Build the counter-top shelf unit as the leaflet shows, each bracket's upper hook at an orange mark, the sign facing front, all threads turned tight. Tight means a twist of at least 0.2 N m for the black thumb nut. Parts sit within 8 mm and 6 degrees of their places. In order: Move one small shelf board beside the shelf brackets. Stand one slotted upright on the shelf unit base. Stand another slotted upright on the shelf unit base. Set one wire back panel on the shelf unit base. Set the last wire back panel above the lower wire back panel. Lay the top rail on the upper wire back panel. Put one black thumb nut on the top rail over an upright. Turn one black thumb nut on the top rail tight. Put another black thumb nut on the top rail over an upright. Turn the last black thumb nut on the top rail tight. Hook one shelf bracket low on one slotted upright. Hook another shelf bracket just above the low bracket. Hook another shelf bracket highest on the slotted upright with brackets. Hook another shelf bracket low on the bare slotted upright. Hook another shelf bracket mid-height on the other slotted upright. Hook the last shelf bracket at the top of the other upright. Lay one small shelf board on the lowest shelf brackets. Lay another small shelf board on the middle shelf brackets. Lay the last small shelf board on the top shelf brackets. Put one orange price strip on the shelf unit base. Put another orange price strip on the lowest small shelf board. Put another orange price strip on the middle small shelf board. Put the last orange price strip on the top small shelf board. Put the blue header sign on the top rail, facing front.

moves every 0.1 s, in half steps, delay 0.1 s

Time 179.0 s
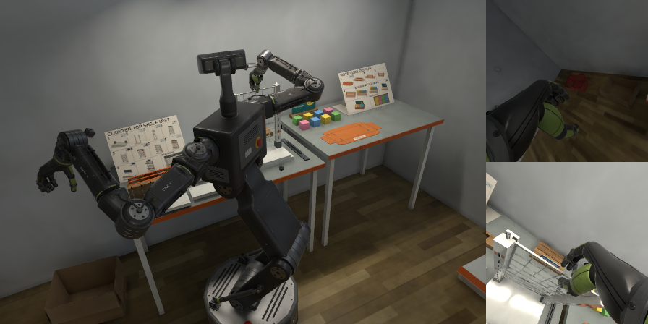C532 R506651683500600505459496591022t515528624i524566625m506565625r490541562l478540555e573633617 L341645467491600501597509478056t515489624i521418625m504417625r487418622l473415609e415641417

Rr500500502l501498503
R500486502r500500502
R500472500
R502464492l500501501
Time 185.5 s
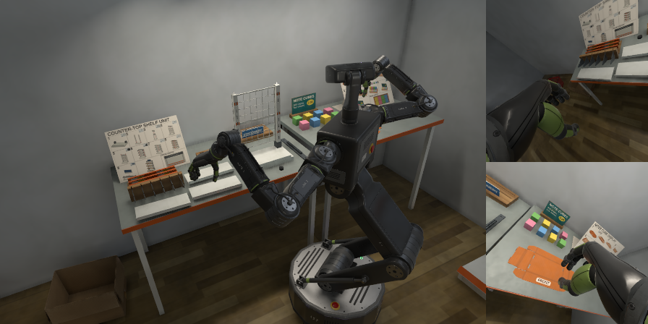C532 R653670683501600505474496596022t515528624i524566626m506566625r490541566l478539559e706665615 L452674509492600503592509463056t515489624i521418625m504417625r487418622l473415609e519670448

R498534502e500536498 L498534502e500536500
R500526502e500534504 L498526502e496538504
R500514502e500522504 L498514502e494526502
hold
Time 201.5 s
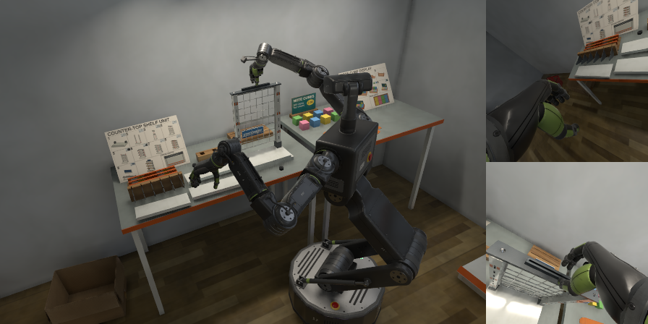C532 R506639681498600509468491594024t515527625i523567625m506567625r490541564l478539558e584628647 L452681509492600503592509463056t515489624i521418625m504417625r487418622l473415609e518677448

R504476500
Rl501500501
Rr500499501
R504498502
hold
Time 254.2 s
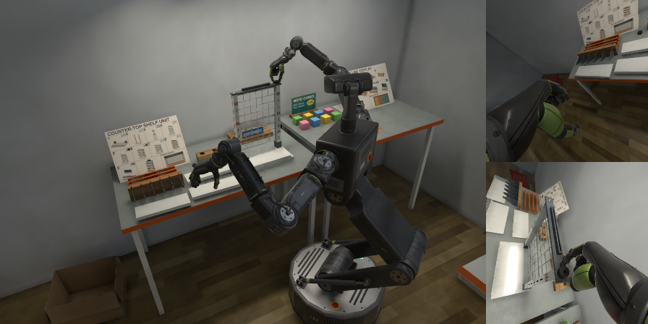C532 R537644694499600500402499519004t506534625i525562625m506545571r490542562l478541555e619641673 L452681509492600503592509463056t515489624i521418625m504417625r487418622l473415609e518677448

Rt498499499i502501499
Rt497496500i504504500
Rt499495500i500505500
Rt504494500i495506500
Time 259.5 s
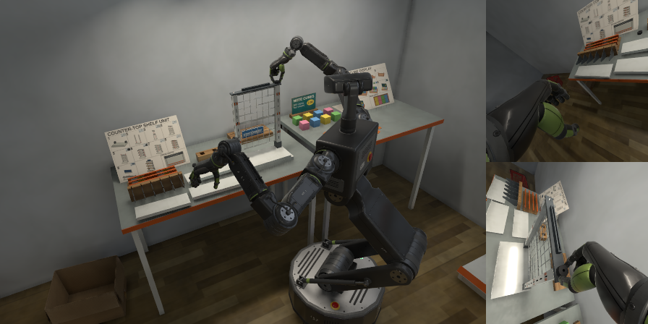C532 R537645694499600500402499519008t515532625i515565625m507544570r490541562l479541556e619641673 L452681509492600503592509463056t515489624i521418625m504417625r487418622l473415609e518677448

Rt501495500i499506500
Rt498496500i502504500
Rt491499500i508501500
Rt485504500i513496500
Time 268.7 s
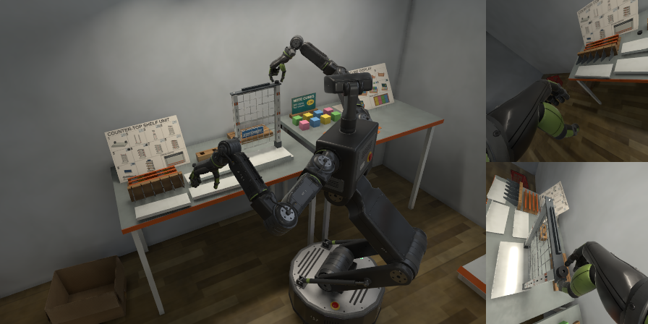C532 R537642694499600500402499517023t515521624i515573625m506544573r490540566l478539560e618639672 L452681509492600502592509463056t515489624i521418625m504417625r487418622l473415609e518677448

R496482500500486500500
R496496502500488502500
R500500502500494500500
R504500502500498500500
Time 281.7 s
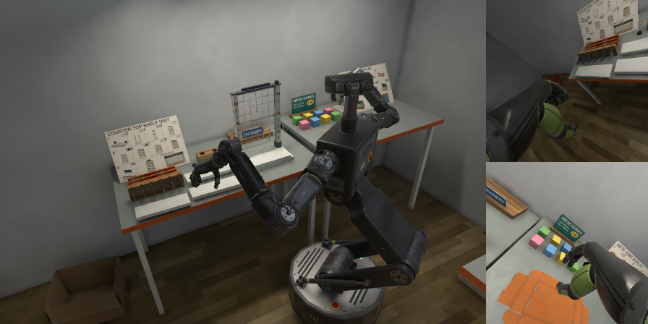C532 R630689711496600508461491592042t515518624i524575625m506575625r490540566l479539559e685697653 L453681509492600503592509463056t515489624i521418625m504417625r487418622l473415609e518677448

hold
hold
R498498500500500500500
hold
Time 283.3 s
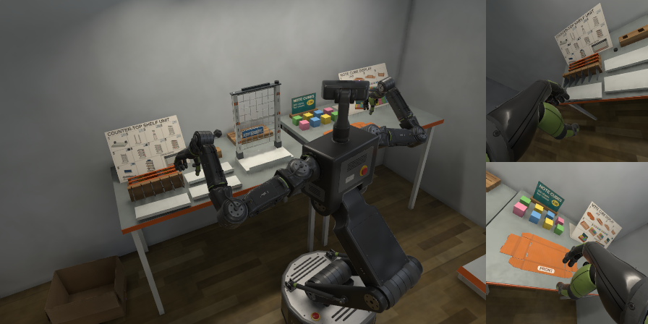C532 R668691670499600509495491599042t515518624i524575625m506575625r490540566l479539559e698698595 L430681541493600505574509433056t515489624i521418625m504417625r487418622l473415609e470677462

B496545420
B496546419
B497545419
B497544420
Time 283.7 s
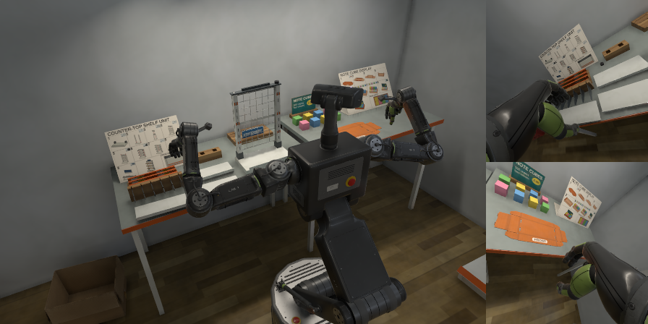C532 R683690634502600509519491598042t515518624i524575625m506575625r490540566l479539559e694698555 L421681567495600507555509417056t515489624i521418625m504417625r487418622l473415609e441677481

B496542424
B496540428
B496537433
B496534438
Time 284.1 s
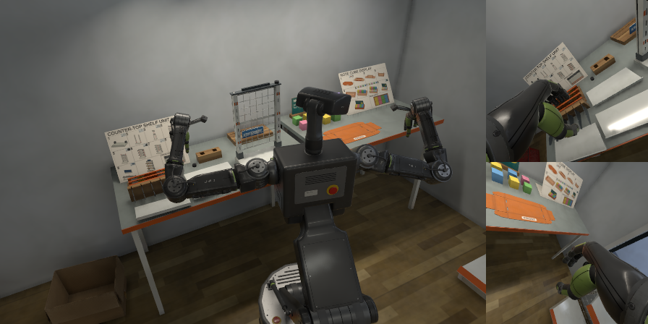C532 R689690600504600508540491591042t515518624i524575625m506575625r490540566l479539559e683698520 L419681592496600508536509407056t515489624i521418625m504417625r487418622l473415609e419677503

B497530445
B497526454
B497521463
B498516472
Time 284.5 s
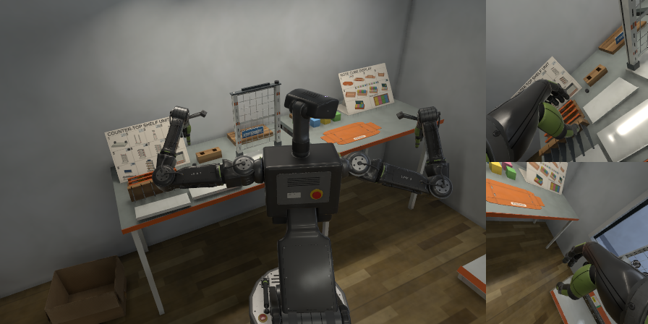C532 R689690577505600508553491584042t515518624i524575625m506575625r490540566l479539559e671698499 L420681609497600508522509403056t515489624i521418625m504417625r487418622l473415609e408677520

B499510481
B499505491
hold
hold
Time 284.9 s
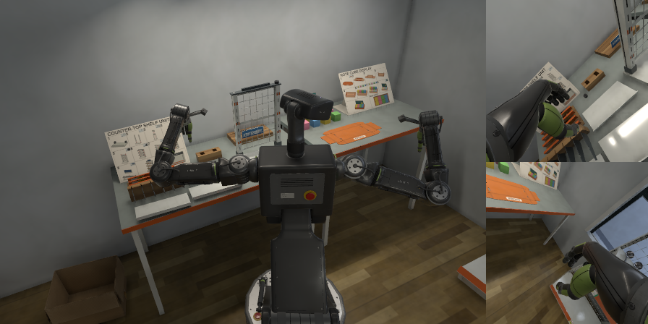C532 R689691572505600508556491582042t515518624i524575625m506575625r490540566l479539559e668698494 L421681613498600508519509402056t515489624i521418625m504417625r487418622l473415609e406677525

hold
hold
hold
hold
Lt500503501i499495501m500508498r500502499
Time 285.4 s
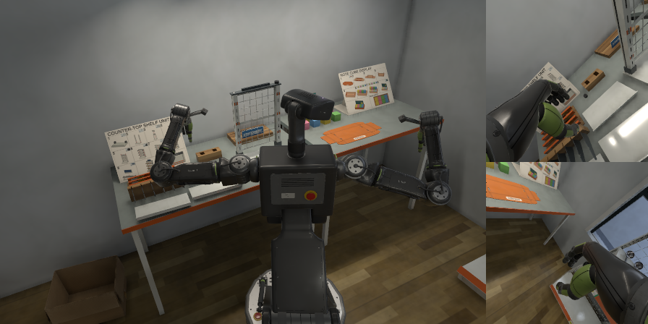C532 R689691572505600507556491582042t515518624i524575625m506575625r490540566l479539559e668698494 L421681613498600508519509402056t515489624i521418625m504417625r487418622l473415609e406677525

Lt500511501i497487501m500526485r500518492l501511500
Lt500518500i495481500m501536466r501535475l504531491
Lt500519498i495483498m502528459r503539453l507545468
Li497489498m502514465r504524453l505533456
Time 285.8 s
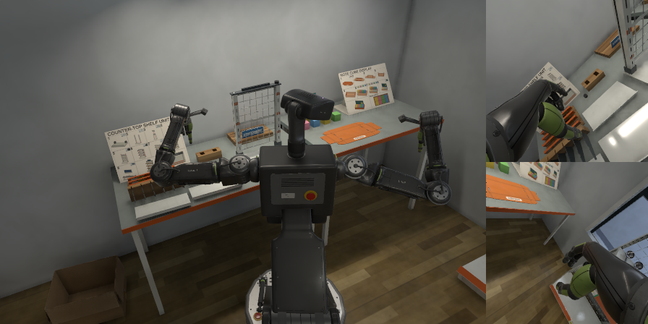C532 R689691572505600507556491582042t515518624i524575625m506575625r490540566l479539559e668698494 L421681613498600508519509402065t515506625i516399625m505453594r488452597l475448600e406677525

Lr503508471l503513463
Lm500501492r500500489l500501480
Lr499499497
Ll501500496
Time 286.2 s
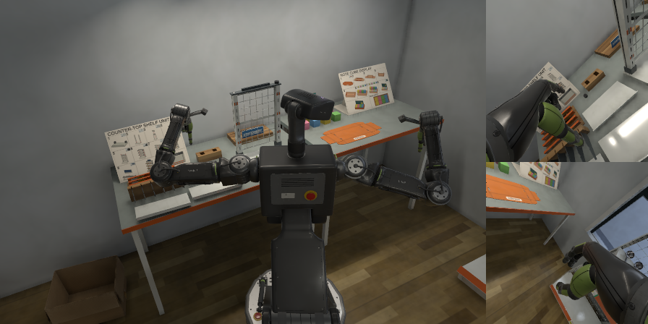C532 R689691572505600507556491582042t515518624i524575625m506575625r490540566l479539559e668698494 L421681613498600508519509402071t515512623i515394623m506456575r490460566l478461561e406677525

Lm500500499
hold
hold
L497520518500494500500t501485501i500517502
L492542536498488499500t501484501i500518502
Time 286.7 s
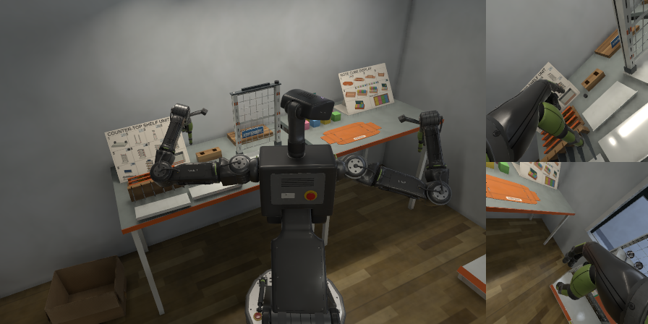C532 R689691571505600508556491582042t515518624i524575625m506575625r490540566l479539559e668698494 L421684615497600508522509403060t515504624i515403625m506456574r490459566l479461560e406677525

L490564554497482498500t500486501i500516501
L487576564497476498500t500489500i500512500
L487584569498474499500t500487500i500512500
L484584569498474499500t500487500i500511500
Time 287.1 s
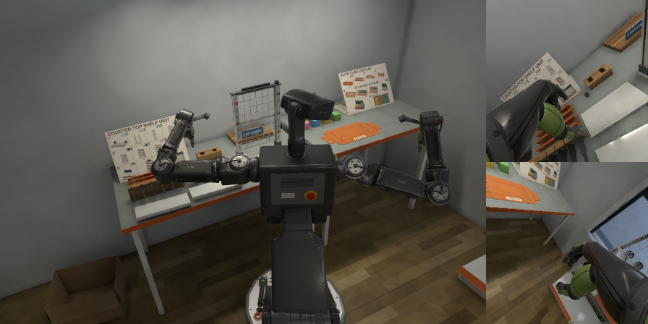C532 R689691572505600507556491582042t515518624i524575625m506575625r490540566l479539559e668698494 L418701628498600505538506408035t515488625i515421625m506456574r490459566l479461560e406675531

L484584569498474499500t500495500i500503500r500500499
L485584570498474499500t500499500i500502500r501500500
L485584570498476499500t500498500i500501500
L485584570498476499500t500501500i500501500
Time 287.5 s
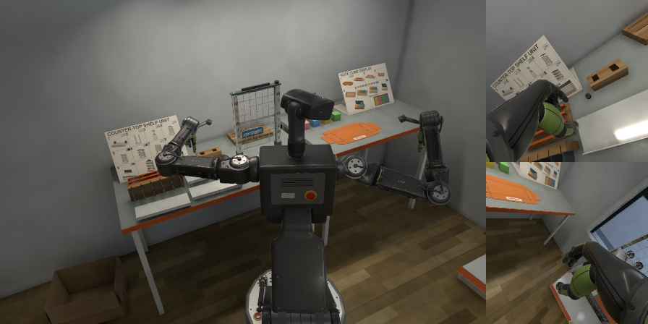C532 R689691572505600507556491582042t515518624i524575625m506575625r490540566l479539559e668698494 L415717641498600503552503415030t515484625i515423625m506456574r490459566l479461560e408675544

L482586568498474499500t500496499i500505499r500500499e528502575
L481584567498474499500t500499500i500501500r499500500e531504578
L477580565498474499500t500495499i500504499r499500499
L477578562498476499500t500499500i500499500r500500501
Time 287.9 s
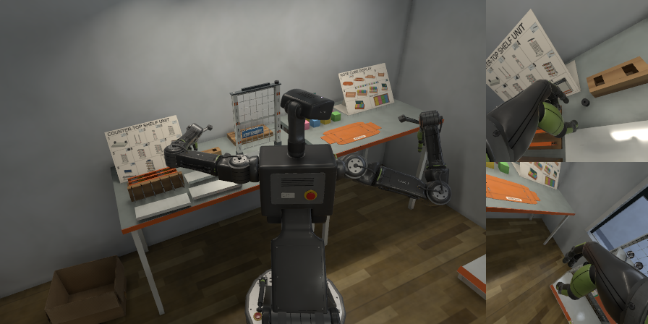C532 R689691572505600507556491582042t515518624i524575625m506575625r490540566l479539559e668698494 L411736655500600500568500426026t515482624i515426625m506456574r490460566l479461560e415676560

L479562548500480500500
L483544535502486501500
L490522518502492501500
hold
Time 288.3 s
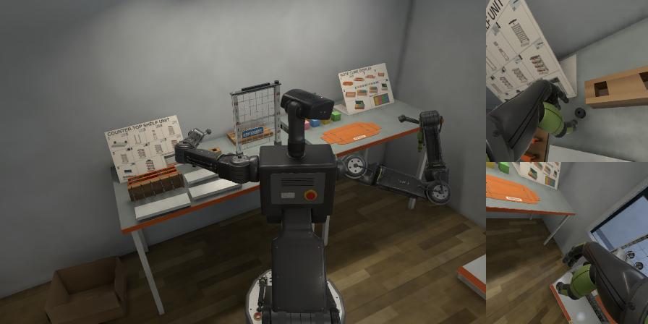C532 R689691572505600507556491582042t515518624i524575625m506575625r490540566l479539559e668698494 L408747663500600500575500434025t515481624i516425625m506456574r490460566l479461560e421680571

hold
hold
hold
hold
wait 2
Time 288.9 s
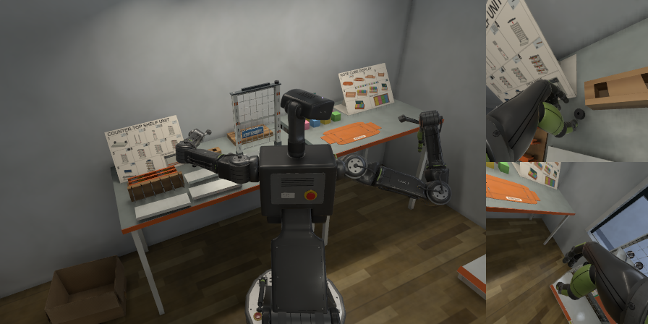C532 R689691572505600507556491582042t515518624i524575625m506575625r490540566l479539559e668698494 L408746663500600500575500434025t515481624i516425625m506456574r490460566l479461560e421680571

hold
L498498499
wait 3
L504512501
L506524502498500499500
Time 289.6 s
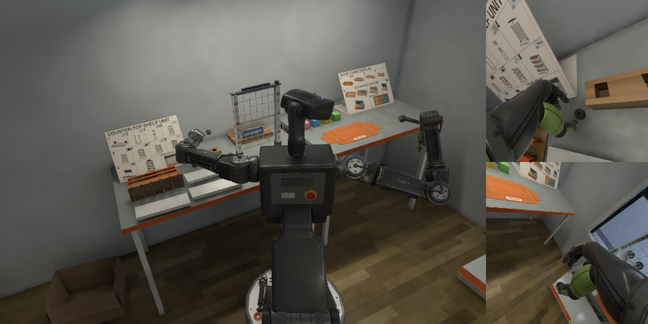C532 R689691572505600507556491582042t515518624i524575625m506575625r490540566l479539559e668698494 L408747663500600500575500434025t515481624i516425625m506456574r490460566l479461560e422681571

L505532503498502499500
L503532502
L503528499
L500522500
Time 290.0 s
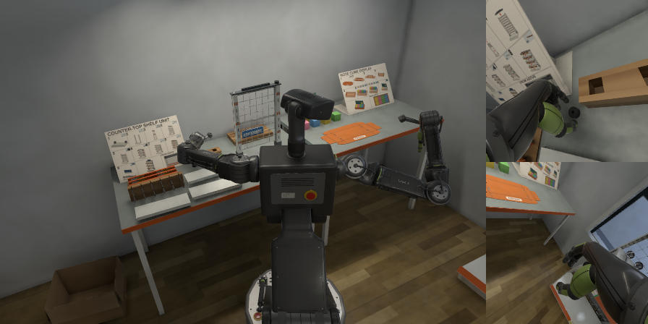C532 R689691572505600507556491582042t515518624i524575625m506575625r490540566l479539559e668698494 L409754663500600499575499433025t515481624i516425625m506456574r490460566l479461560e423683572

L498512499
hold
hold
L500498500t500496500i500503500
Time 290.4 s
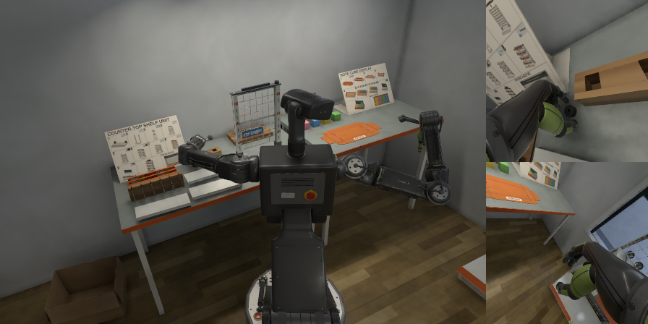C532 R689691572505600507556491582042t515518624i524575625m506575625r490540566l479539559e668698494 L409756663500600499575499433025t515481624i516425625m506456574r490460566l479461560e423684573

hold
Li499503500
Lt499496500i499503500
Li499503500
Lt500497500i500504500
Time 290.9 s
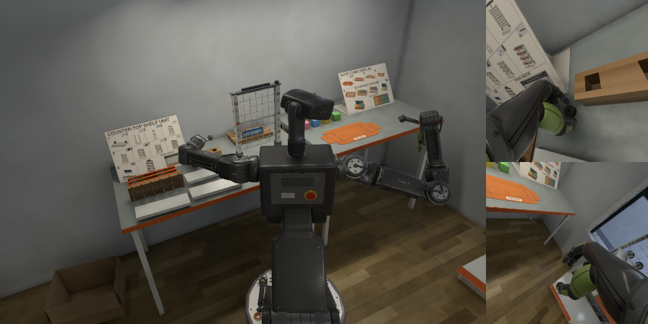C532 R689691572505600507556491582042t515518624i524575625m506575625r490540566l479539559e668698494 L409756663500600499575499433017t515475624i515429625m506456574r490460566l479461560e423684573

Lt500497500i500504500
Lt500496500i500504500
Li500504500
Lt500496500i500504500
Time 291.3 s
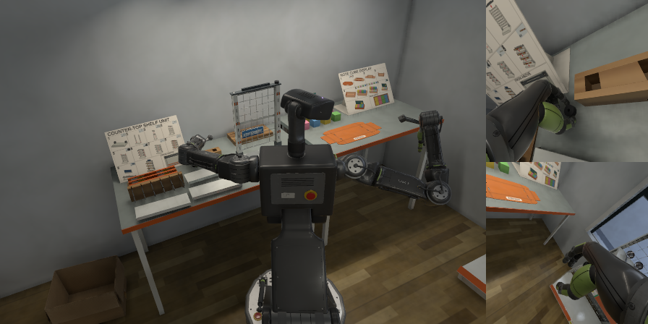C532 R689691572505600507556491582042t515518624i524575625m506575625r490540566l479539559e668698494 L409756663500600499575499433012t515472624i515433625m506456574r490460566l479461560e423684573

Lt500496500i500504500
Lt500501500i500501500
Lt501496499i501505499m500500499r500500499
Lt501492498i501509498m500500497r500500497l500500498
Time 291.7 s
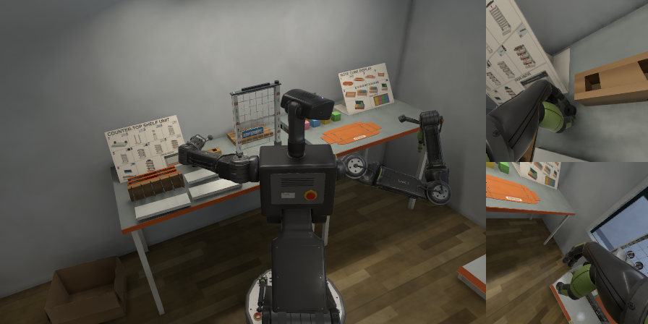C532 R689691572505600507556491582042t515518624i524575625m506575625r490540566l479539559e668698494 L409756663500600499575499433011t515471624i515435625m506456573r490460566l479461559e423684573

Lt501489497i501511497
Lm500500497r500500497l501500497
L498496499t501488497i502511497m500500497r500500497
L498486499m500500497l501499497
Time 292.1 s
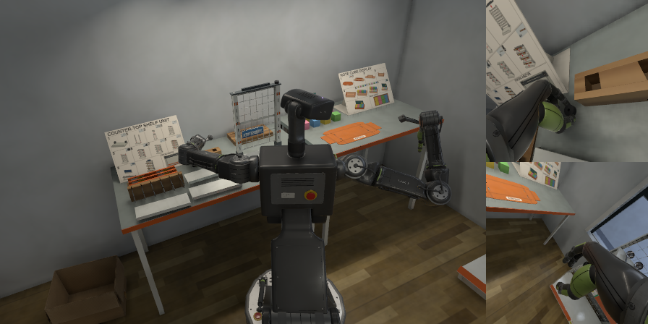C532 R689691572505600507556491582042t515518624i524575625m506575625r490540566l479539559e668698494 L409756663500600499575499433009t515470624i515436625m506456570r491460563l479461557e423684573

L500474500m500500497r499500497
L500468500m500500497r499500497l500500498
L500466500i501511497m500500497l500500498
L501466498m500500497r500499497l500500498e496482499
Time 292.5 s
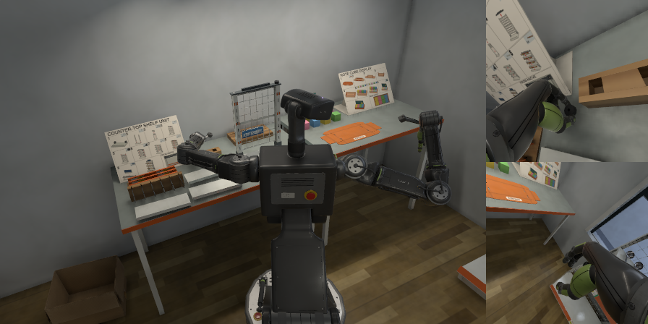C532 R689691572505600507556491582042t515518624i524575625m506575625r490540566l479539559e668698494 L409749663500600499575500433009t515470624i516436625m506456566r490460559l479460554e422682572

L502464497
L510448490500504500500m500499498r500499498l500499498
L520432482498508499500
L529414479498510499500
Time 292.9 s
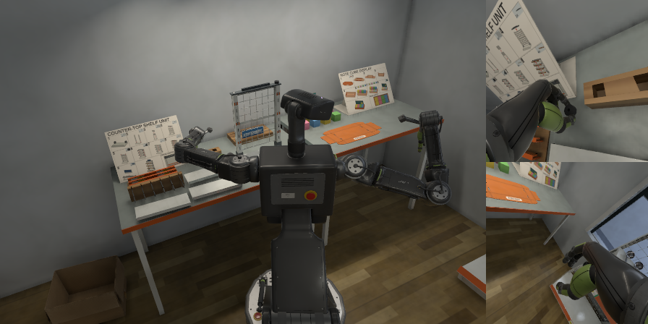C532 R689691572505600507556491582042t515518624i524575625m506575625r490540566l479539559e668698494 L411739661500600499573499431009t515470624i515436625m506455564r490459557l478459552e420677568

L537404482500512500500m500500499r500499499l500499499
L544402486500512500500e491468484
L547402491500512500500e497466491
L548402494498512499500
